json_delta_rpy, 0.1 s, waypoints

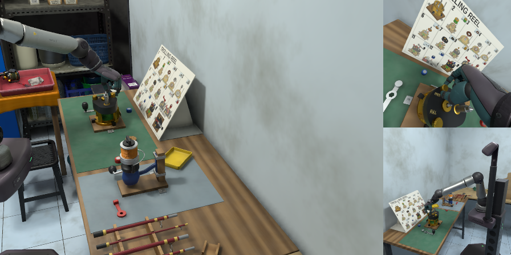R 395 462 127, 0 0 -100, 99 15 0, 5, tips 15 33 125, 17 62 126, 6 44 70, -10 41 63, -21 40 57. Base. Camera 639 -1053 794, 5 88 -48, 100 -5 3

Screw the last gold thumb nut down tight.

{"arm": {"position": {"x": 0.0, "y": 0.6, "z": 0.9}, "rotation": {"roll": 0.0, "pitch": -0.7, "yaw": -0.1}, "grip": 0.12, "thumb": {"thumb_x": 1.5, "thumb_y": -5.0, "thumb_z": 0.0}, "index": {"index_x": -2.0, "index_y": 4.2, "index_z": 0.0}, "middle": {"middle_x": 0.0, "middle_y": -0.1, "middle_z": -0.4}, "ring": {"ring_x": -0.1, "ring_y": 0.1, "ring_z": 0.1}, "little": {"little_x": 0.4, "little_y": 0.0, "little_z": 0.0}}, "base": {"forward": 0.0, "left": -0.3, "turn_left": 0.0}}
